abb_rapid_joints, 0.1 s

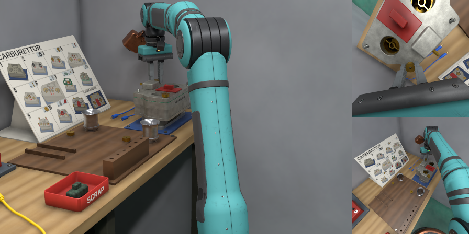R joints 19 16 78 0 86 -14, 782 -250 122, 0 0 -100, 9 100 0, 22. Camera -736 673 539, 80 -53 -30, -55 -83 0
MoveAbsJ [19.1,16.2,77.5,-0.1,86.1,-13.7], vmax, fine, tool0;
g_MoveTo 21.9;

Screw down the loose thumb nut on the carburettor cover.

MoveAbsJ [19.1,16.2,77.4,-0.1,86.2,-20.7], vmax, fine, tool0;
g_MoveTo 36.9;
